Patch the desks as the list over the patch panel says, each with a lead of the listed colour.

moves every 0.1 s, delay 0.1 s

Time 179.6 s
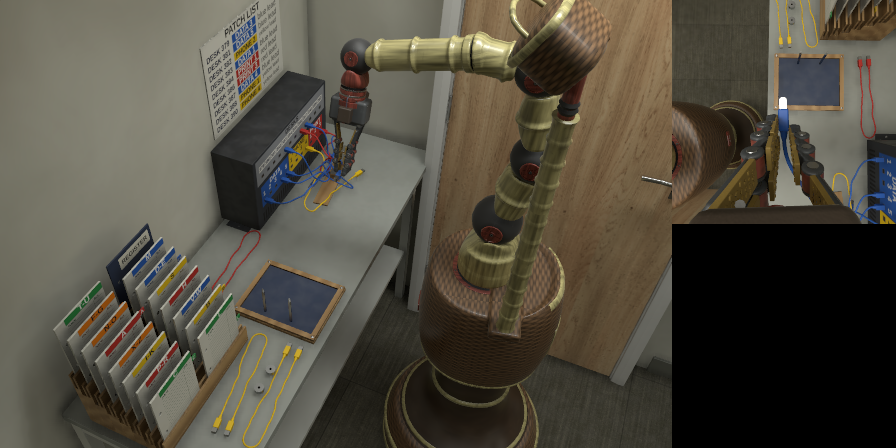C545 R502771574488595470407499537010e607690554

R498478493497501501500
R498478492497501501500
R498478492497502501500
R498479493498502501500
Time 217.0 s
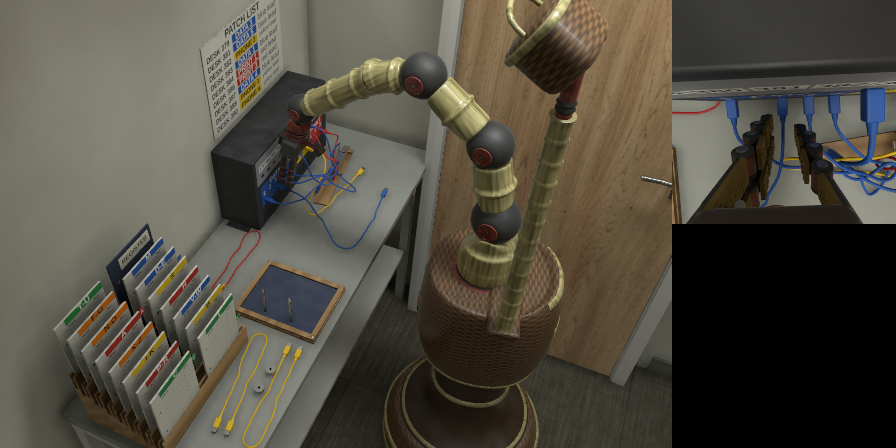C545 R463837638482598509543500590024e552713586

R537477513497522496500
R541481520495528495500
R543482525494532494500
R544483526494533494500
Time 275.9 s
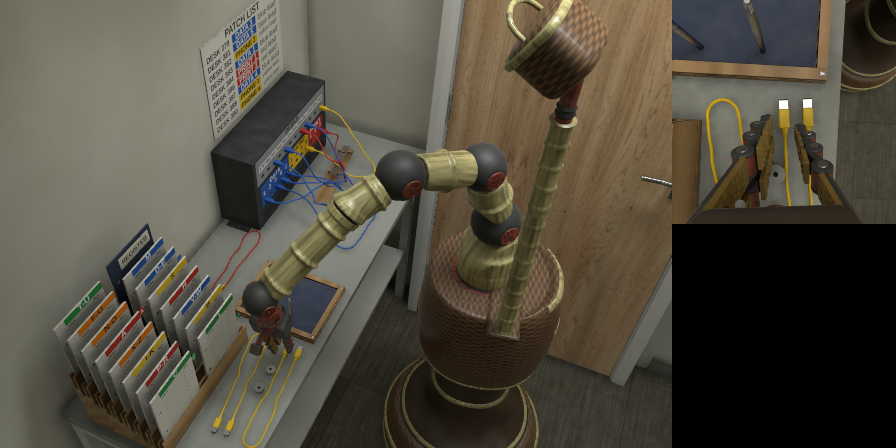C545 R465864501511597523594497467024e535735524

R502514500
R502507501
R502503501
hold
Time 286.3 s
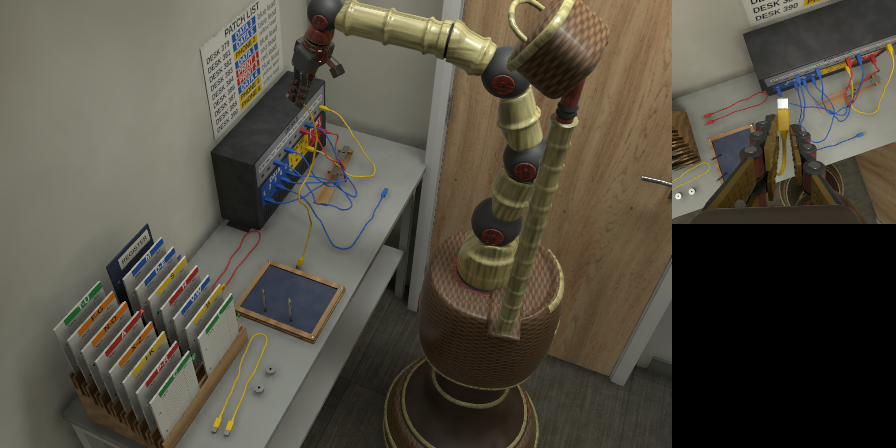C545 R476745610476595521565500576012e591695560

R524510543500498499500
R525510543500498499500
R525509542500497499500
R523509540500497499500
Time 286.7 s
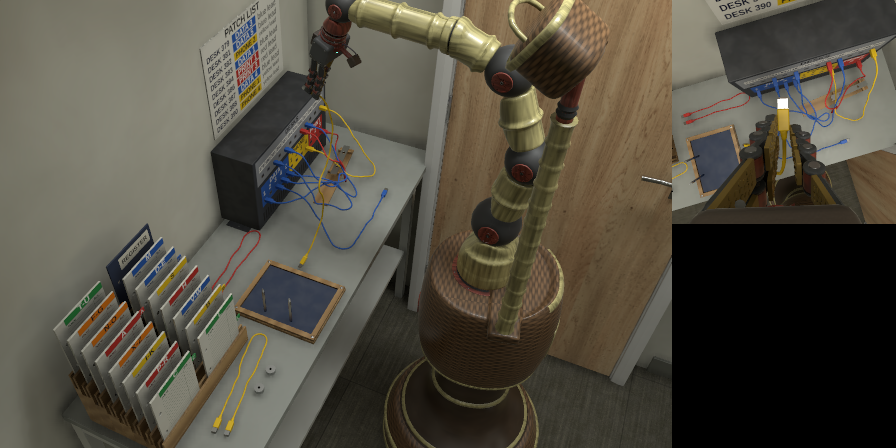C545 R486751628475595519562501578012e593695561

R519508534500498499500
R516506527501499499500
R511503518501499499500
R508501510
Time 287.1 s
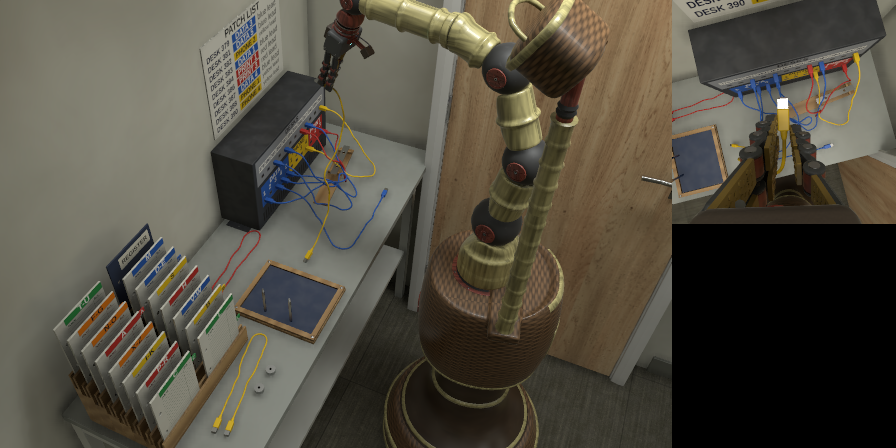C545 R493754643476595517559501580012e592696564

R504499504
hold
hold
R501499499
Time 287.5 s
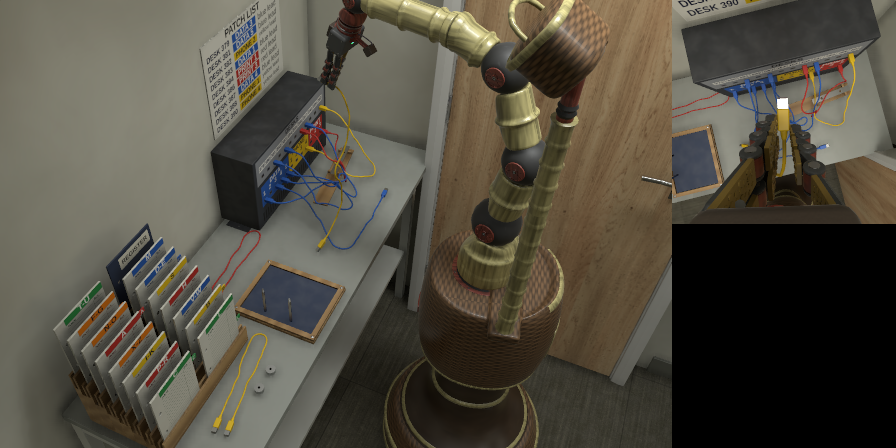C545 R495755645476595518559500581012e592696565

hold
hold
hold
R501499498
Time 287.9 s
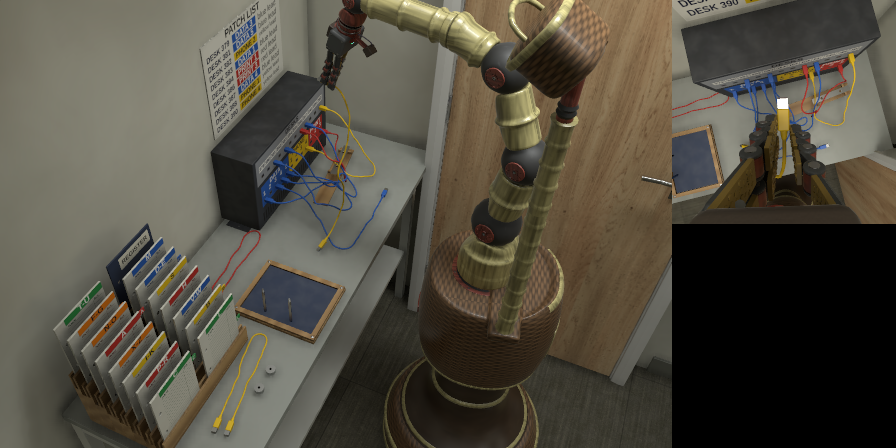C545 R495755645476595518559500581012e592696565

hold
hold
hold
hold
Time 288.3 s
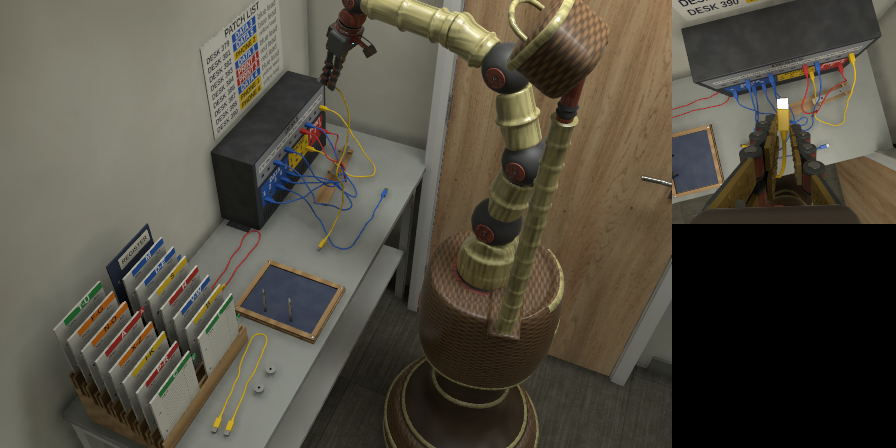C545 R494755644476595518559500581012e592696565

hold
hold
hold
hold
R500504502500499500500
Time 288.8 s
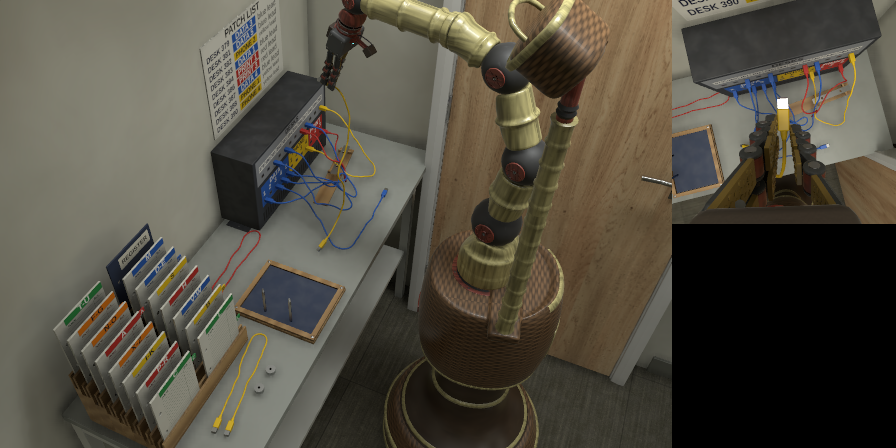C545 R494755644476595518559500581012e592696565

R498512505
R495525510500498499500
R492535515500496499500
R490542519499495499500
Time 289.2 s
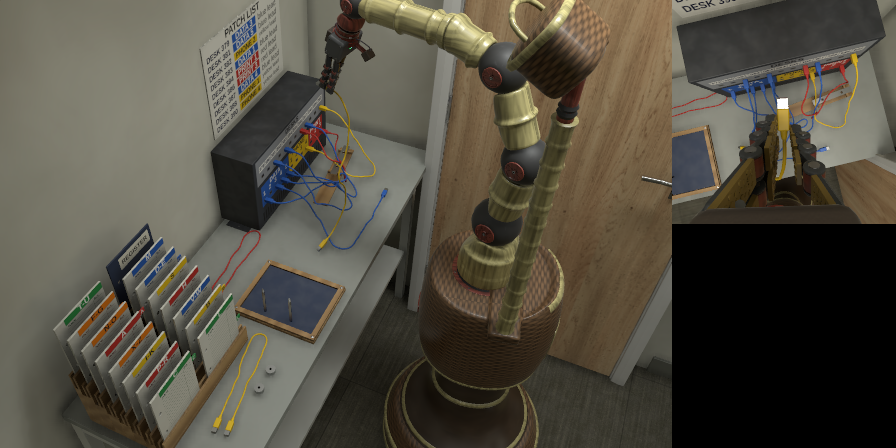C545 R493761647476596517558500582012e590697567

R489545520499495500500
R489547520500495500500
R490547520500496499500
R490547520500496499500
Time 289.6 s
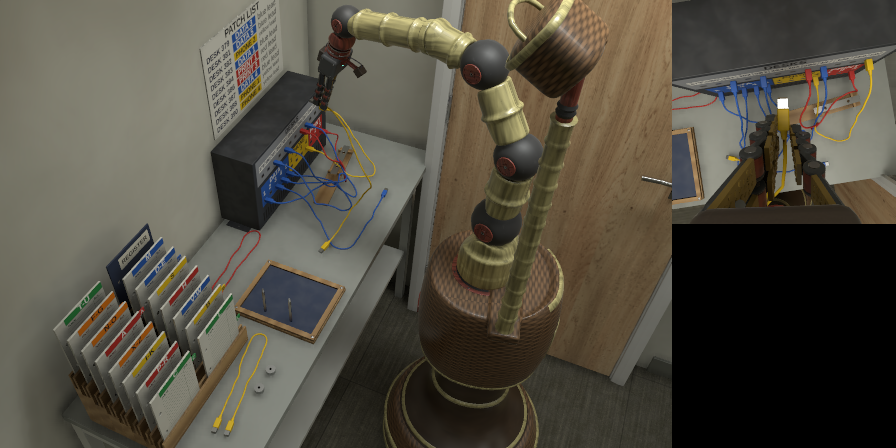C545 R488782656477596513551500586012e581700576

R489547519500495500500
R490548517500495500500
R492549515500496500500
R494550510
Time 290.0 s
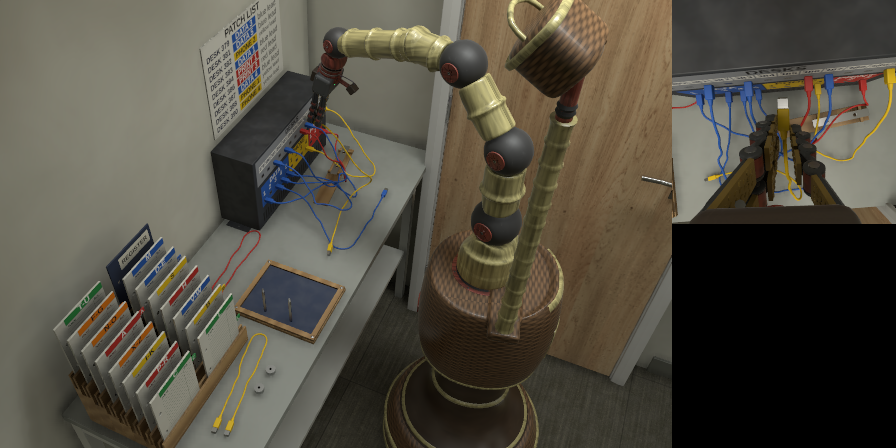C545 R483804664477597511545501589012e571707586

R497550505501499500500
R499551501
R499551499
R497548500
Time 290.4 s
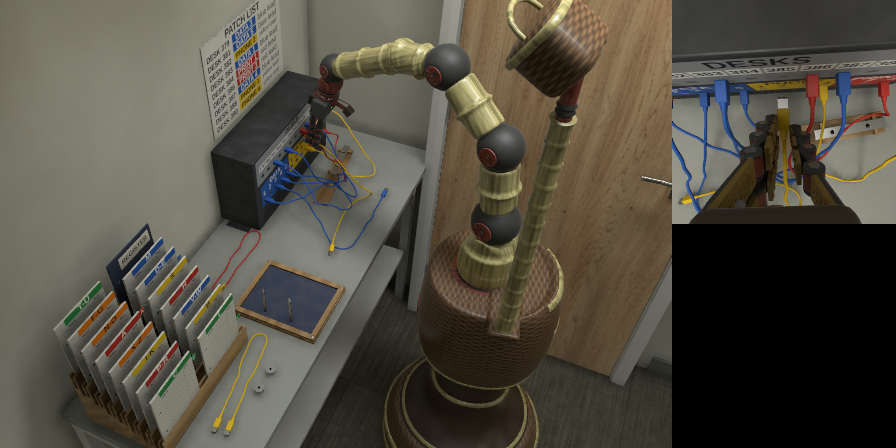C545 R481827668478597510543501590012e564714594

R495541501
R495529501
R496516500
R498505499
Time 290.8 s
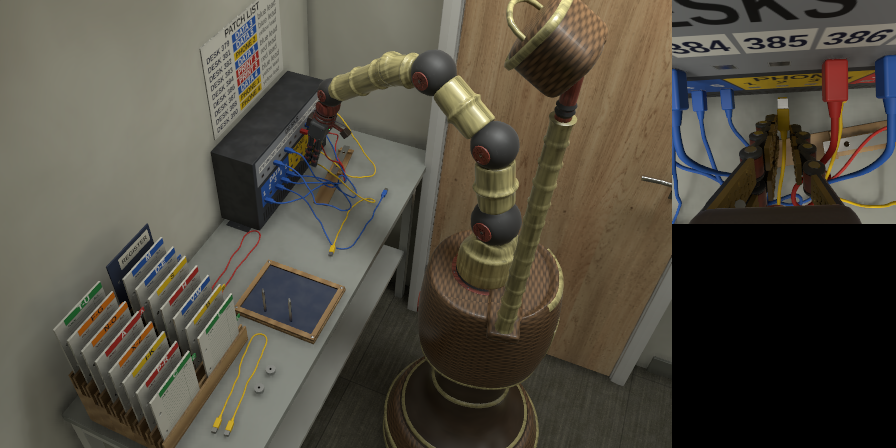C545 R479846669478597510543501590012e558721600

R500499499
hold
hold
hold
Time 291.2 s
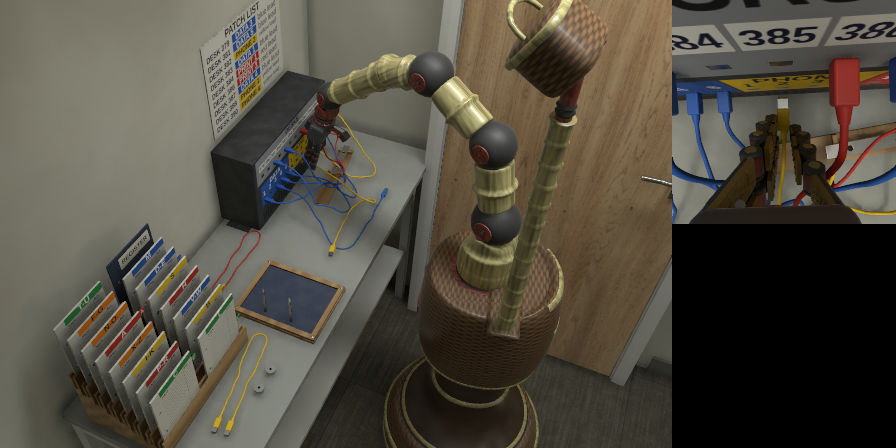C545 R478848669478597510543500590012e557722600

hold
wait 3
R498498501499498500500
R496498502499497499500
R495499503499498499500
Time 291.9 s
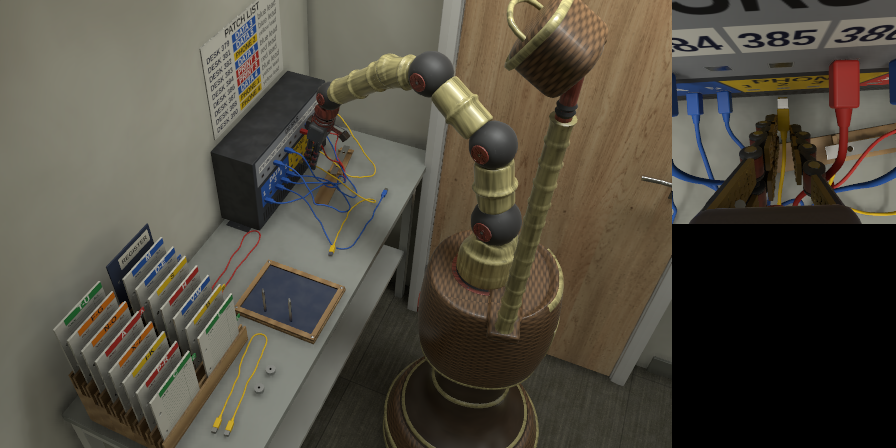C545 R478847669477597510542501591012e557723601

R496499501
R496497501
R496497501
R495498501
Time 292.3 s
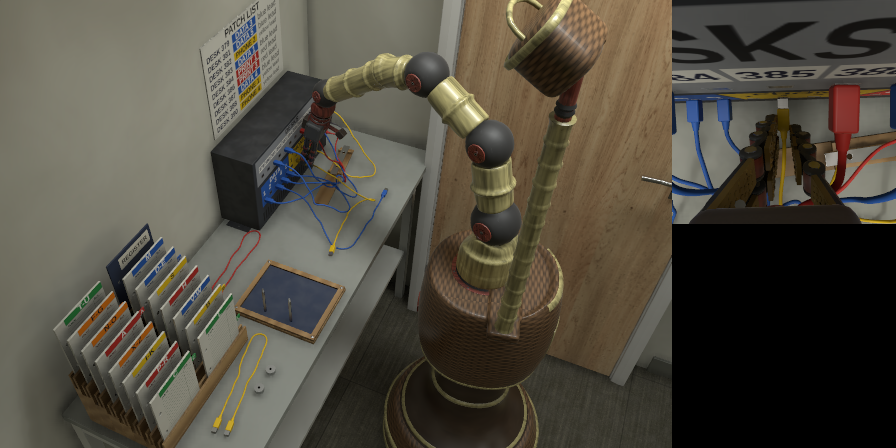C545 R475848671478597508541501591012e555724603

R494498502
R493498502
R492498502
R491497503
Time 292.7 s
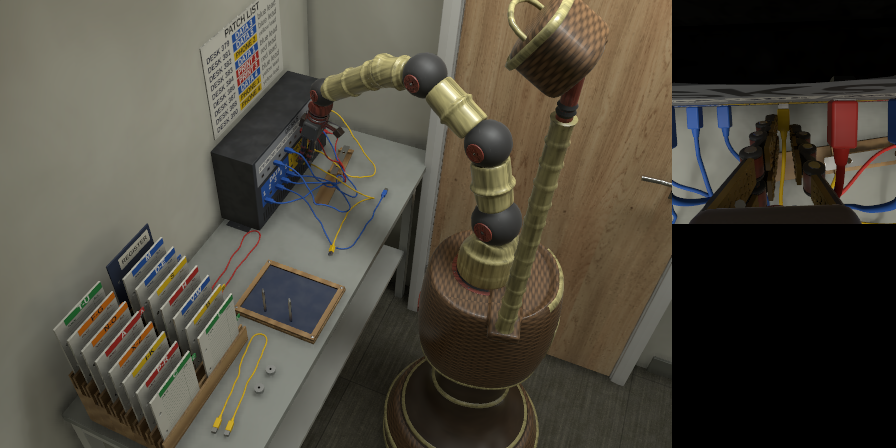C545 R474847671479597508541501591012e553725604

R490497504
hold
hold
R496497501
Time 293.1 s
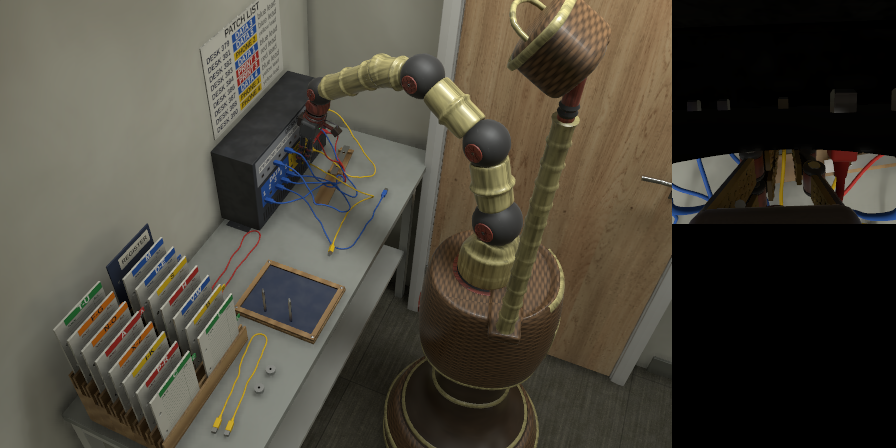C545 R473848672480598507541502591012e552726605

R498498500
R499498499
R500498499
hold
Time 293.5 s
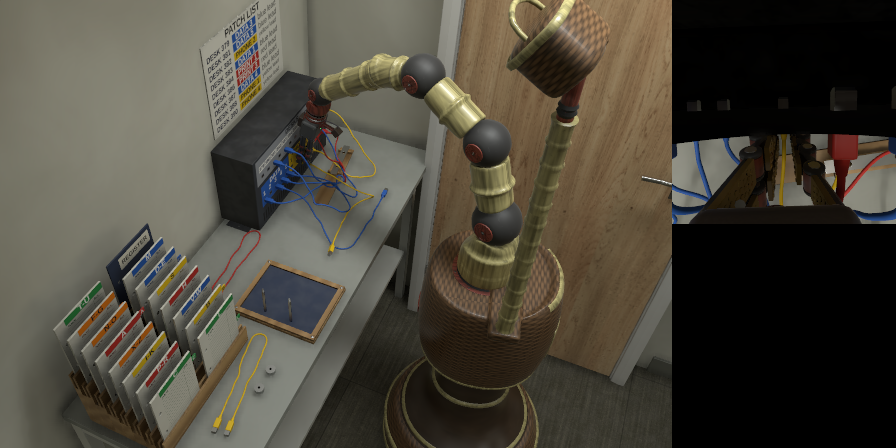C545 R473848672479597508541501591012e553726604

hold
R500498499500500501511
hold
hold
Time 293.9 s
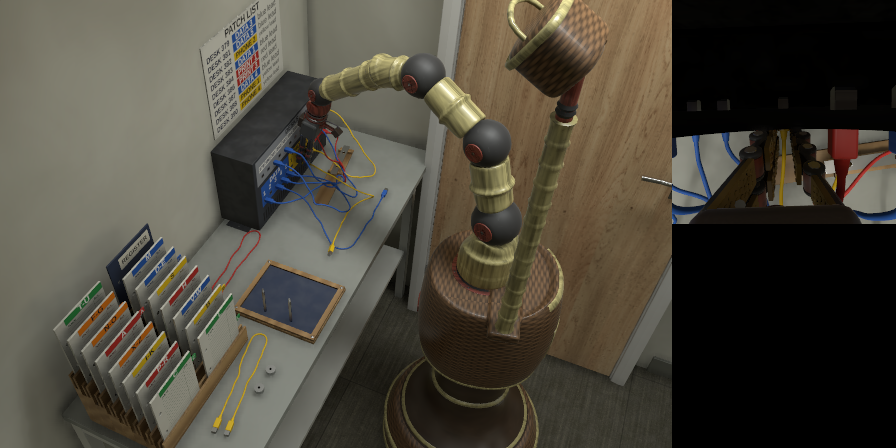C545 R473848672479597508541501591012e553726604

hold
hold
hold
R503495498
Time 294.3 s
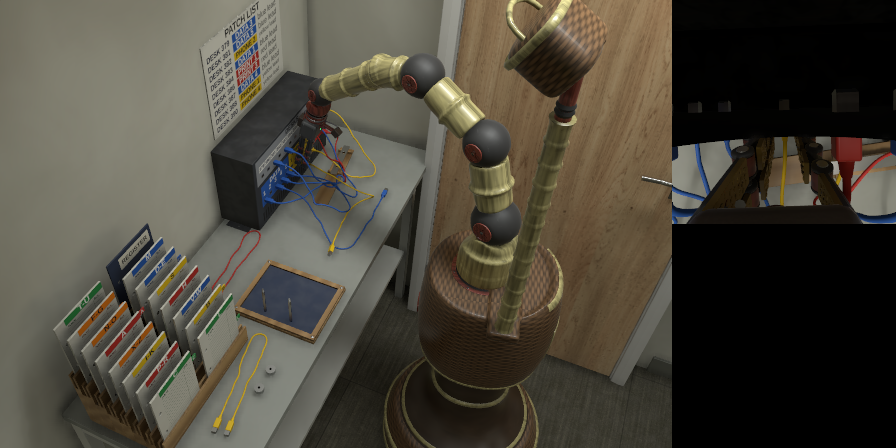C545 R472848672478597508541502591024e553725604

R506490496
R511481494
R518472491
R520463490
